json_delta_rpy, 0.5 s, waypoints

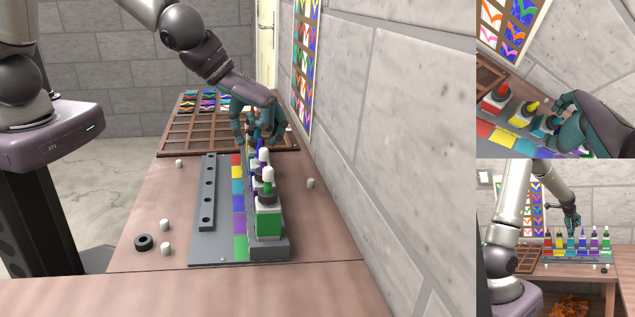R 625 38 108, 5 -4 -100, 96 29 4, 44, tips 15 17 125, 23 76 125, 6 76 126, -10 40 66, -21 39 60. Base. Camera 797 -510 370, -32 82 -47, 94 34 -4

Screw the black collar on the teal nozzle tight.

{"arm": {"position": {"x": 28.5, "y": 26.7, "z": -3.1}, "rotation": {"roll": 0.7, "pitch": 6.7, "yaw": 0.1}, "thumb": {"thumb_x": -0.1, "thumb_y": 0.3, "thumb_z": 0.0}, "index": {"index_x": 0.0, "index_y": 0.1, "index_z": 0.0}, "middle": {"middle_x": 0.0, "middle_y": -0.1, "middle_z": 0.0}, "ring": {"ring_x": 0.0, "ring_y": 0.2, "ring_z": 0.0}, "little": {"little_x": 0.2, "little_y": 0.1, "little_z": -0.1}}, "base": {"forward": -0.1, "left": -0.1, "turn_left": 0.0}}
